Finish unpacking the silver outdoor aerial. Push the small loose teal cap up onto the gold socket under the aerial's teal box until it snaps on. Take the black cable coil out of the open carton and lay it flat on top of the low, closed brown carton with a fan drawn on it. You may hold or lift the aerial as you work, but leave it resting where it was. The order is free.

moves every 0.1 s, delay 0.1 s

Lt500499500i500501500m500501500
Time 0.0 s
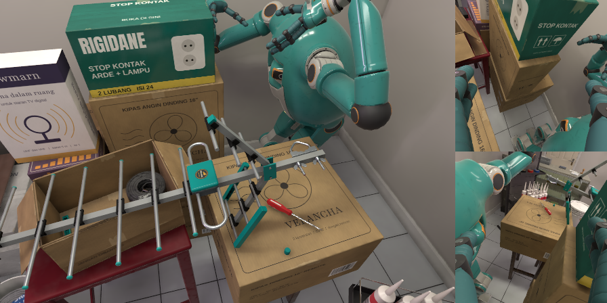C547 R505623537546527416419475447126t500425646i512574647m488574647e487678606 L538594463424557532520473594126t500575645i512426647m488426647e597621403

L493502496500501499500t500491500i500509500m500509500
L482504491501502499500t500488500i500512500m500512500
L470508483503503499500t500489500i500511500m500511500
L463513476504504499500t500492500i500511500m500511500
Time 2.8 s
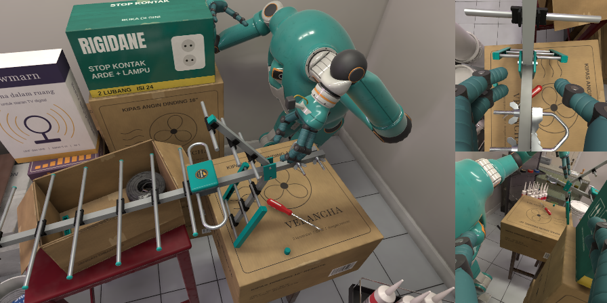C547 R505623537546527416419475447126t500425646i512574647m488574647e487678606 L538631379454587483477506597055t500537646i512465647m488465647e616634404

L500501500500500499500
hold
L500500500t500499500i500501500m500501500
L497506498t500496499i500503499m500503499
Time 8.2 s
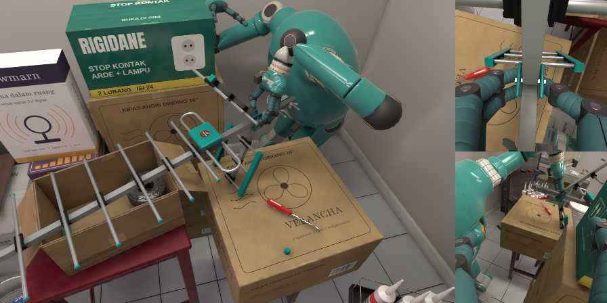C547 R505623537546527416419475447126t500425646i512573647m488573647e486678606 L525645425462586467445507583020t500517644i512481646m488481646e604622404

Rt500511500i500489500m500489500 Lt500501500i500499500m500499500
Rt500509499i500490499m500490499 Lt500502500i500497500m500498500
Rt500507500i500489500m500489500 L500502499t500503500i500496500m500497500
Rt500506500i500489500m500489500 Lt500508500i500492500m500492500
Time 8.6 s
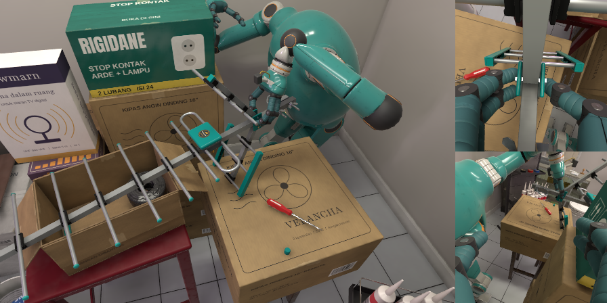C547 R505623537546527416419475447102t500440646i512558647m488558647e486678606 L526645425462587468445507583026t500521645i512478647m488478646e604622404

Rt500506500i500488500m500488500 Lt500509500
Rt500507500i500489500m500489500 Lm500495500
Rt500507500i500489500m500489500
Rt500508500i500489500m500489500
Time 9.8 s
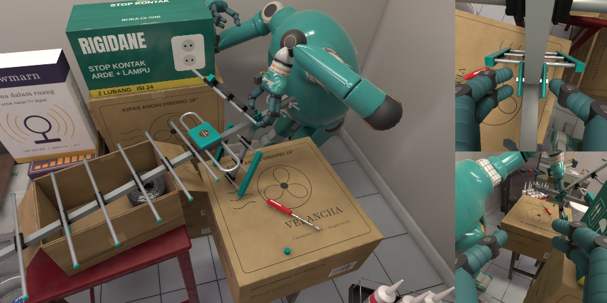C547 R505623537546527416419475447052t500463646i512532647m488532647e486678606 L525646425462587468445507583042t500530645i512471647m488471647e604622404

hold
hold
R503497495501501499500i500502500m500502500 L502494502
R508491485504503499500 L505482505
R514486474507504498500 L508471507
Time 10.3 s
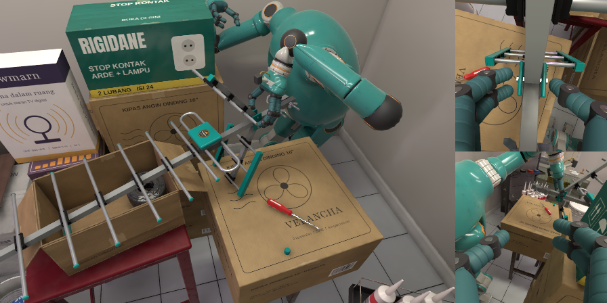C547 R506622537546528416418476448052t500465645i512534646m488534646e486677605 L526645425462587468445507583042t500530645i512471647m488471647e604622404

R518482464508506496500e485465481 L511465507501501502500
R518481457509509496500e485461476 L510468502504503505500
R517482454508511496500e487460473 L506479495507506509500
R514483452507512495500 L504490486509507512500
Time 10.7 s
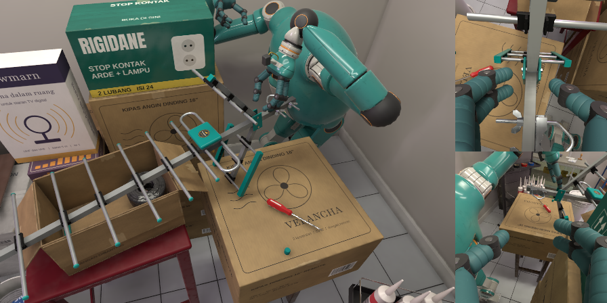C547 R512615522540536416413485453052t500465645i512534646m488534646e480663598 L530631428458586471447503585042t500530645i512471647m488471647e603620404

R511484451506513495500 L504498478509507514500
R509485450505515495500 L506505469507505512500e529540502
R509486450504516495500 L510515461503501508500e530538506
R509486450503516495500 L510523456499498504500
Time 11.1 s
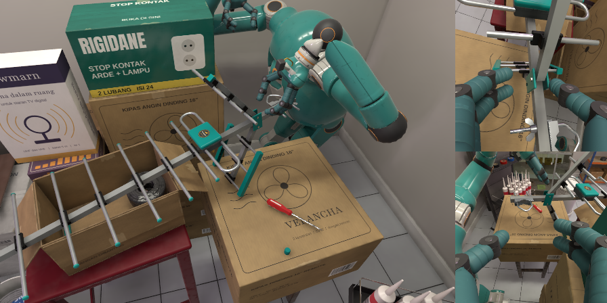C547 R517609501526543413405496470052t500465645i512534646m488534646e477645585 L531629419441579486456483588042t500530645i512471647m488471647e614635403

R508487450503516494500e510465461 L507527456495496500500
R507488450503517494500e513467461 L503529457493495497500
R504489451502518495500 L500530458491495496500
R500490453501518495500 L498530458490495495500
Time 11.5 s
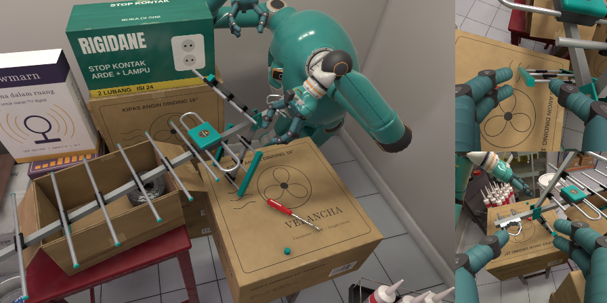C547 R520603479508546412400505493052t500465645i512534646m488534646e480629569 L534640400440577479453487587042t500530645i512471647m488471647e623647406

R497491455501518495500 L497529458489495496500
R495494454500518495500 L496532459488496496500
R493495453499518494500 L496535462487498497500
R490497452499517493500 L498538465486500498500
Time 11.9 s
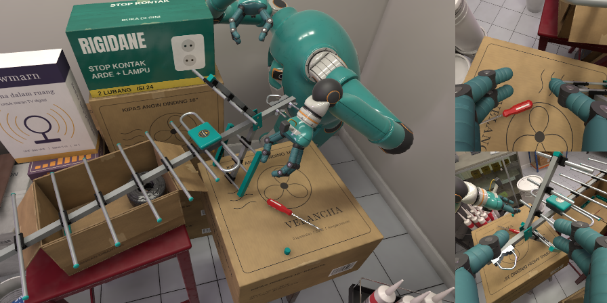C547 R519600459488548413403511519052t500465645i512534646m488534646e489618555 L534654381448577463447504585042t500530645i512471647m488471647e626650408

R485500452497516492500 L502540468485501499500
R481502454495515491500 L508542471485503501500
R478504456494514490500 L514542473485506502500
R480504461495512491500 L521540474486508503500
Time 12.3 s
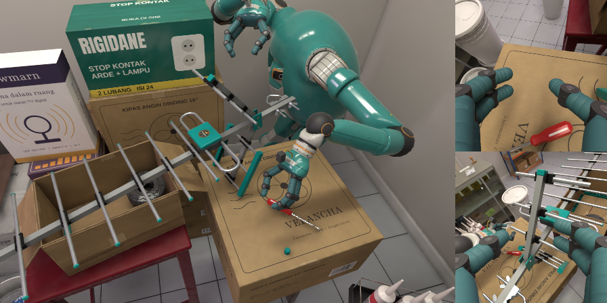C547 R513599438473547416412524541052t500465645i512534646m488534646e500613542 L535672366448568449449523583042t500530645i512471647m488471647e633658413

R484504469496509493500 L526537475488510504500e529522530
R491503482497506496500 L526530480491510503500
R495502493 L523522485494507502500
L515513491496504501500
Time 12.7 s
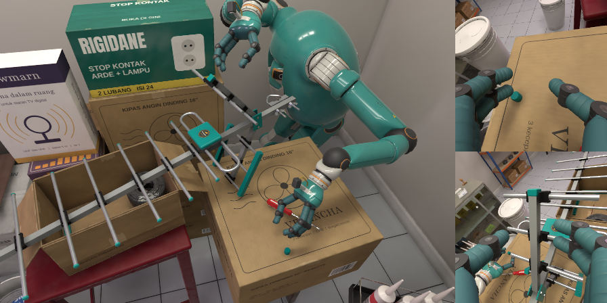C547 R506601425466546418422535551052t500465645i512534646m488534646e508613535 L545687356438557446459536584042t500530645i512471647m488471647e644667424

R499500500499500500500 L507505496
L502501499500501500500
hold
hold
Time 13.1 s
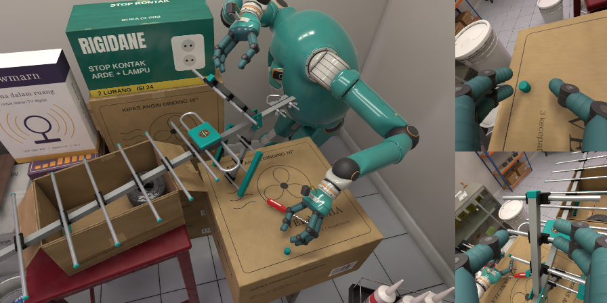C547 R505601425466545417422535551052t500465645i512534646m488534646e508613535 L549691353436555446463539584042t500530645i512471647m488471647e647668427

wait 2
Lt500491501i500497500
Lt500484501
Lt500484500i500497500
hold
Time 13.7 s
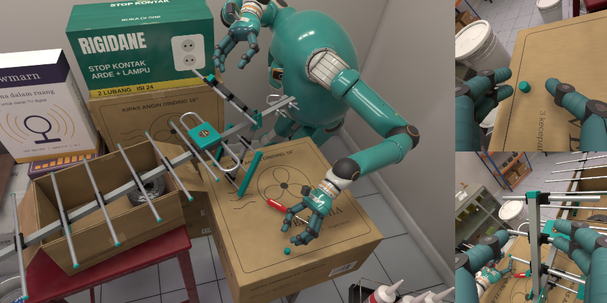C547 R505601425466545417422535551052t500465645i512534646m488534646e508613535 L549691353435555447463539584036t500522646i512469647m488471647e647668427

hold
hold
hold
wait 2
R497504495t500505500i500495500m500495500 L498504497
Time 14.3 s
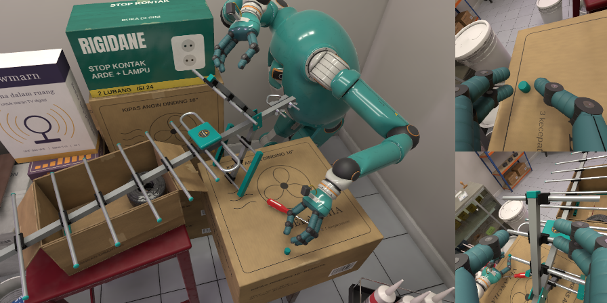C547 R505601425466545417422535551052t500465645i512534646m488534646e508613535 L549691353435555447463539584026t500512645i512467647m488471647e647668427

R494508491 L497508493
R492510488t500505500 L497510492
R492510487t500504500i500495500m500495500 L497510492
R493509488t500508498i500495499m500495499 L497510493
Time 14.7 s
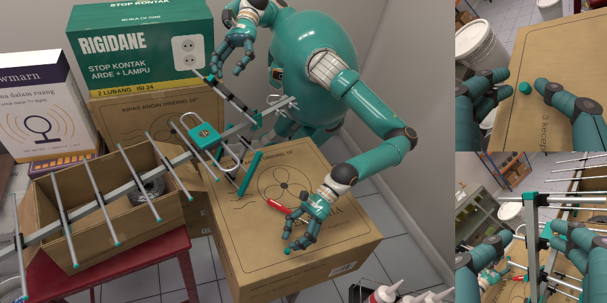C547 R503604421466545417422535551043t500470646i512530646m488530646e509614533 L548694351435555447463538584026t500512645i512467647m488471647e646669426

R494508488t500502500i500497500m500497500 L498509493
R495508489t500509498i500493499m500493499 L499507494
R495506490t500498501i500500501m500500501 L499505496
R496506490 L500504497
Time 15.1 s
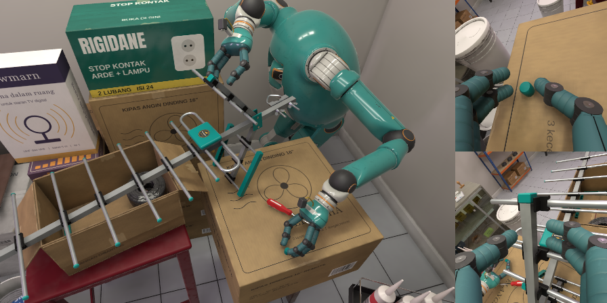C547 R500608416466545417422535551030t500477644i512524646m488524646e513615530 L547698348435555447463538585026t500512645i512467647m488471647e644670425

R497505491 L500503497
R498503495
hold
hold
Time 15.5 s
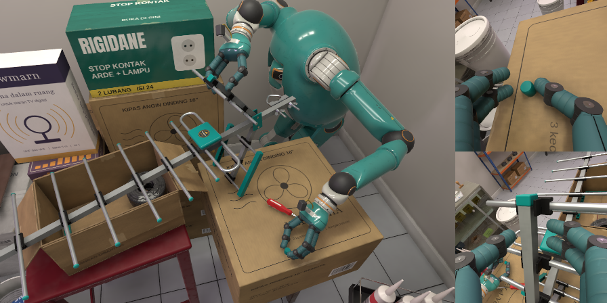C547 R499609413466545417422535551036t500473646i512526647m488526647e516615528 L547699347435555447463539584026t500512645i512467647m488471647e643670425

Lm500510500
Lm500517497
Lm500517497
Lm500517496
Lm500516495
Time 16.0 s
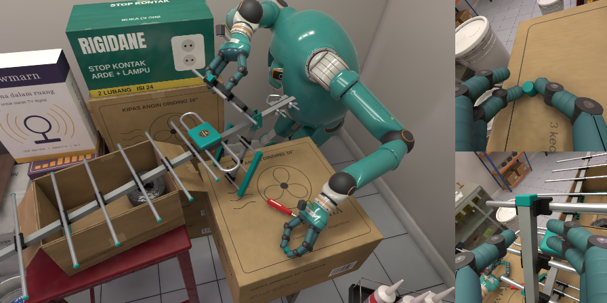C547 R499609413466545417422535551036t500473646i512526647m488526647e516615528 L547698347435555447463539584020t500513646i512467647m488485645e643670425

Lm500517494
Lt500496499m500518492
Lt500492498m500518491
Lt500488497m500519490
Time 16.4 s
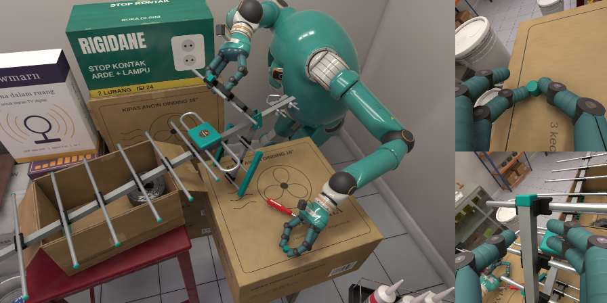C547 R499609413466545417422535551036t500473646i512526647m488526647e516615529 L547698347435554447463539584021t500517647i512467647m488491644e643670425

Lt500484495m500519490
hold
R500500499
hold
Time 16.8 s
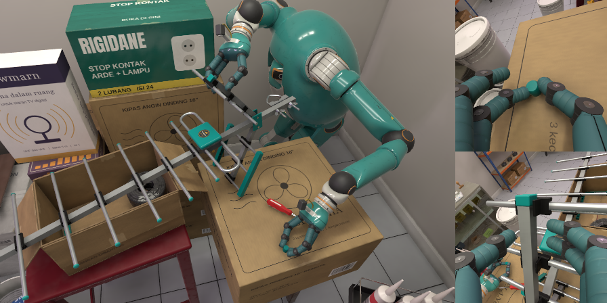C547 R499609413466545417422535551036t500473646i512526647m488526647e516615529 L547698347435555447463539584019t500516647i512467647m488492643e643670425

hold
Rt500504500i500495500m500495500 L501498501
Rt500505500i500494500m500494500 L503495502
Rt500505500 L503492502
Rt500505500i500494500m500494500 L503492502
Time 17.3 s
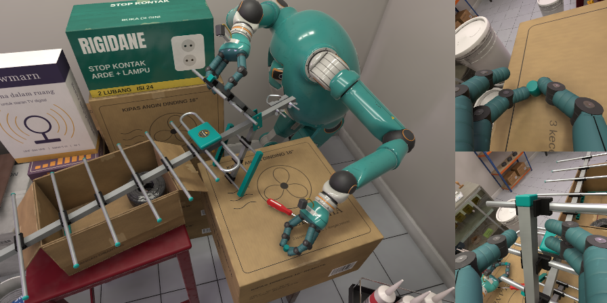C547 R499609413466545417422535551030t500476646i512523647m488523647e516615528 L547697348435555447463539584020t500516647i512467647m488492643e644669425

Rt500505500i500494500m500494500 L503492502
Rt500505500i500494500m500494500 L502493502
Rt500505500i500494500m500494500 L501496502
Rt500505500i500494500m500494500
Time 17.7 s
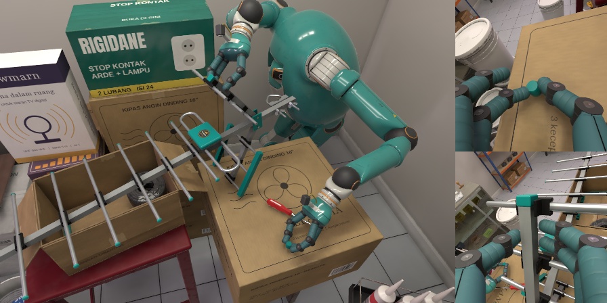C547 R499609413466545417422535551018t500482646i512516647m488516647e516615528 L549694348436555447463538584020t500516647i512467647m488492643e645668425

Rt500502499i500498499m500498499
Rt500513495i500490496m500491496
Rt500524488i500482491m500482491 L500500500
Rt500531482i500476488m500476488 L500495504504502499500
Rt500526484 L499488510508504497500
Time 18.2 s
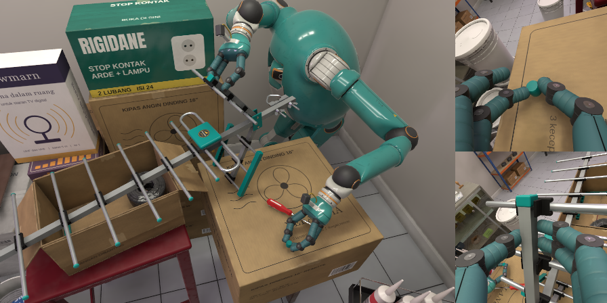C547 R499609413466545417422535551008t500487645i512512646m488511646e516615528 L549694349436555447463539584020t500516647i512467647m488492643e645668425

R500500501t500515491i500485493m500485493 L497482515512506496500
L494479518514507495500
Ri500487494m500487494 L492478518516506494500
R500501500t500516491i500486493m500486493 L491479517517505493500
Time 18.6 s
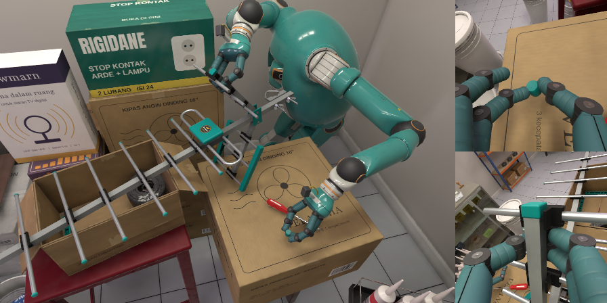C547 R499609413466545417422535551000t500499639i512502642m488502642e516616528 L547687355435566462471526592020t500516647i512467647m488492643e645657421

L489480516517504492500
R500501500m500485492 L487481515517504492500
Rt500517490i500485492 L486482514517503492500
R500502501 L485483514517502492500
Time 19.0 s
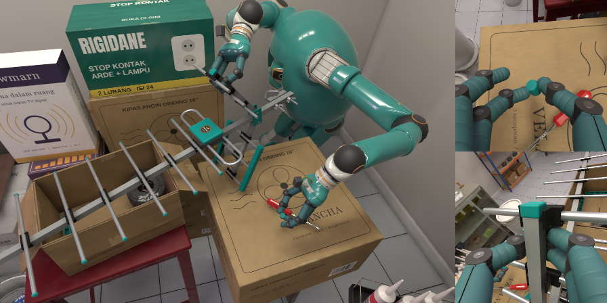C547 R499610413466545417422535551000t500499640i512502643m488501643e516616528 L543678362442580484479504598019t500516647i512467647m488492643e637646414

Rm500485492 L484485513517501492500
Rt500517489i500484492m500484492 L483487513517501492500
L481488513517500492500
L481490512517500493500
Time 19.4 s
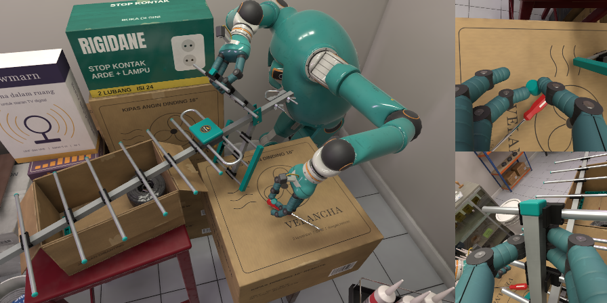C547 R499610413466545417422535551000t500500640i512502643m488501643e515616529 L536672369452587507480481596019t500516647i512467647m488492643e624637407

Rt500518489i500483491m500484491 L482492511518499495500
L483494511518498497500
R500500500m500484491 L484495510518498498500
Rt500518488m500483491 L486496509518497500500
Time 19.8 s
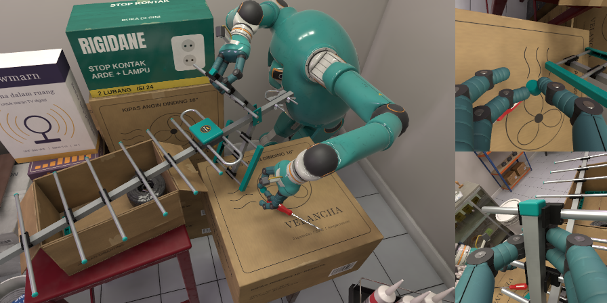C547 R499610413466545417422535551000t500500641i512501644m488501643e515616529 L528668375458586530476458588019t500516647i512467647m488492643e611629403

Ri500483490 L488498508518496501500
L490500508518496503500
L491499507517495504500
Rt500519488 L493499505517494505500
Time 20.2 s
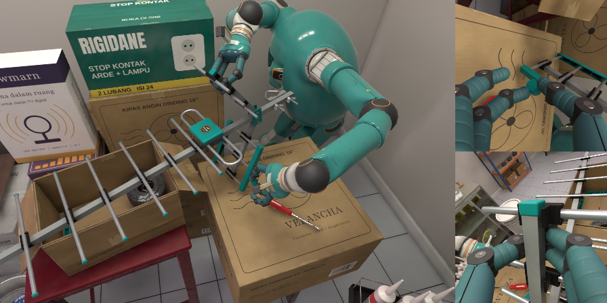C547 R499610413466545417422535551000t500500641i512501644m488501644e515616528 L523667379455574550473435572019t500516647i512467647m488492643e602625403

L495499504517494506500
L497499503516493506500e499500500
Ri500482490m500483490 L497498503516492506500
Rt500519487 L497499503516492506500
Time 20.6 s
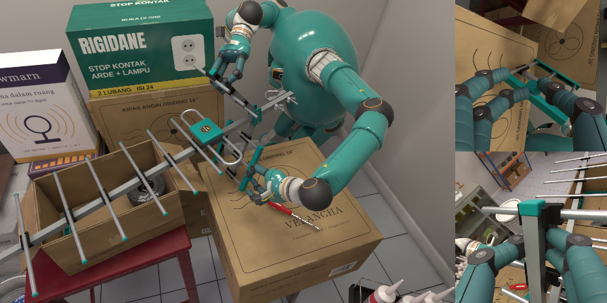C547 R499610413466545417422535551000t500500641i512501644m488501644e515616528 L520666381444556562473418550019t500516647i512467647m488492643e600624402

L497499502516493506500
L497498502516493506500
L497498502517493505500
L497498501517493504500
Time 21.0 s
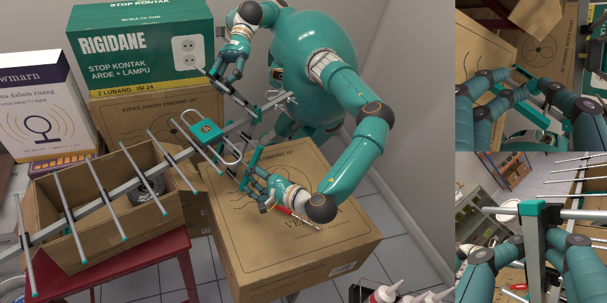C547 R499610413466545417422535551000t500500641i512501644m488501644e515616528 L518665382433535566477406526019t500516647i512467647m488492643e602627402

L495498501518494504500
L495498501518494503500
L495498500518495502500
L495499500518496501500
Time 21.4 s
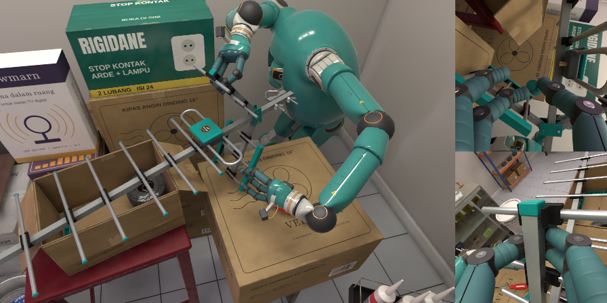C547 R499610413466545417422535551000t500500641i512501644m488501644e515616528 L516664383425513565481402498019t500516647i512467647m488492643e604635401

L494500499518498500500
L493500499518499499500
L493500499518500498500
Ri500482489 L494500499518501497500
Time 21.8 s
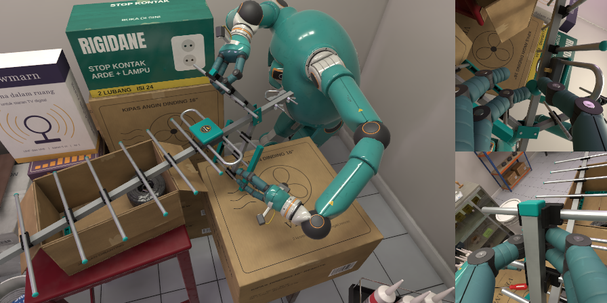C547 R499610413466545417422535551000t500500641i512500644m488501644e515616528 L514663383423495563481406471019t500516647i512467647m488492643e604643401

L494500500518503496500
L494500500517504495500
L494500500516505494500
L495500501516506493500
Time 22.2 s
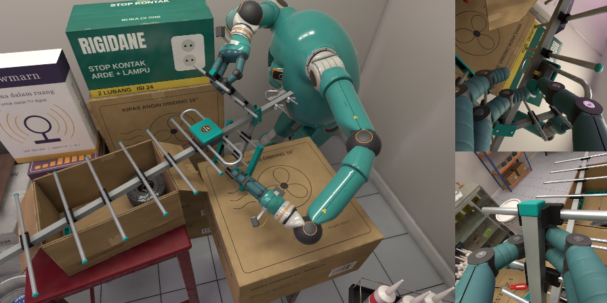C547 R499610413466545417422535551000t500500641i512500644m488501644e515616528 L511663382424483563474419447019t500516647i512467647m488492643e600650401

L495501501516506493500
L496500501516506492500
L497500501515506492500
L497500502515507491500
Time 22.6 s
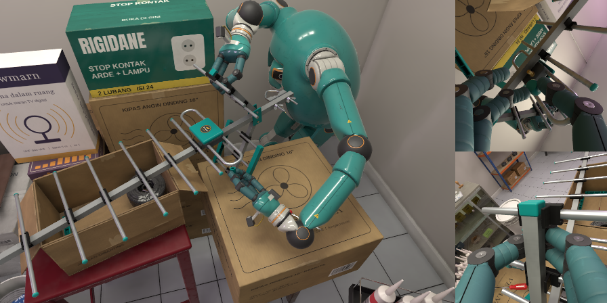C547 R499610413466545417422535551000t500500641i512500644m488501644e515616528 L509663383428475565461437433019t500516647i512467647m488492643e595655401

L497501502514507491500
L497501502513506492500
L498501502511505493500
L498500501508504495500
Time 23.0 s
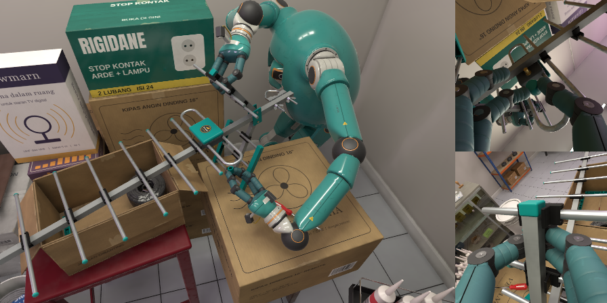C547 R499610413466545417422535551000t500500641i512500644m488501644e515616528 L507663384431470566447459426019t500516647i512467647m488492643e592657401

Rm500483491 L499500501505502497500
hold
Rm500482490
Ri500481489
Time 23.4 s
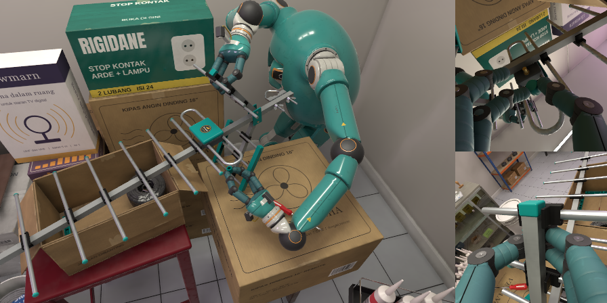C547 R499610413466545417422535551000t500500641i512500644m488500644e515616528 L507663384431468566443468425019t500516647i512467647m488492643e591658401

Rt500515491i500486492m500487493
Rt500505497i500495498m500495498
Rt500499500i500501500m500501500
Rt500498500i500502500m500502500
Rt500493501i500508500m500508500
Rt500482503i500517501m500518501
Rt500478504i500519502m500519502
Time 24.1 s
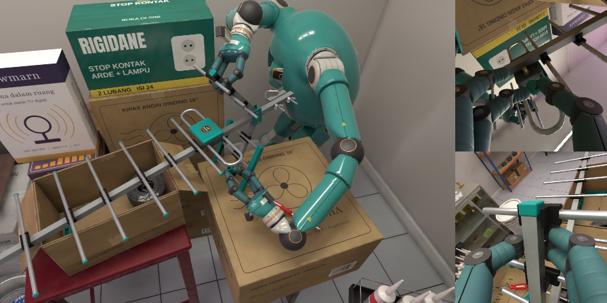C547 R499610413466545417422535551000t500495642i512506645m488506645e515616529 L507663384431468566443468425019t500516647i512467647m488492643e591658401

Ri500516501m500517501
Rt500491501i500510501
Rm500505500
Rt500498500
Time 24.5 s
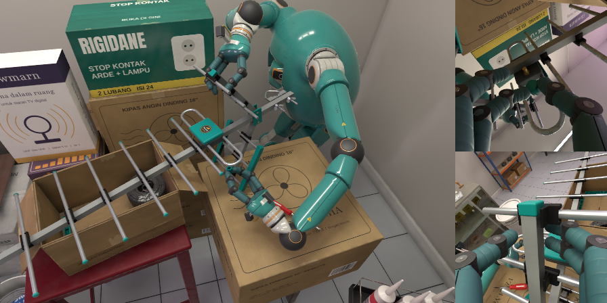C547 R499610413466545417422535551033t500475645i512524646m488524646e515616529 L507663384431468566443468425019t500516647i512467647m488492643e591658401

hold
Rt500499500
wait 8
R501499504501502501500
R501498507502504502500
R502497508502504502500e498492503
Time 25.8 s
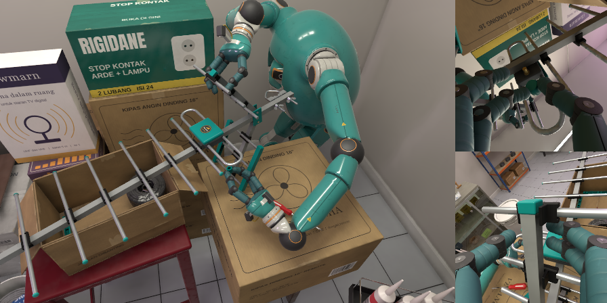C547 R499610414464545419423534553035t500473645i512526647m488525646e515616529 L507663384431468566443468425019t500516647i512467647m488492643e591658401

R502497508502505502500e499492503
R502497508503505503500
R503499506503505503500
R503500504503505503500
